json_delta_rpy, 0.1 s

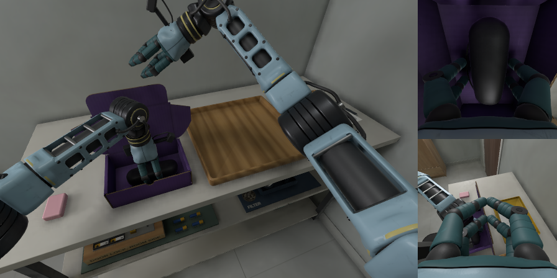R 633 6 326, 17 82 -55, 98 -20 0, 0, tips 19 -8 130, 19 6 131, -19 7 130, -19 -7 130. L 556 39 30, 1 -5 -100, -100 -7 0, 68, tips 19 42 131, 19 -43 131, -19 -44 131, -19 42 131. Base. Head -16 42. Camera 135 -23 520, 71 -20 -68, -28 -96 0

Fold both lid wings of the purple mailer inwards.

{"left": {"position": {"x": -1.2, "y": 0.3, "z": 8.4}}}
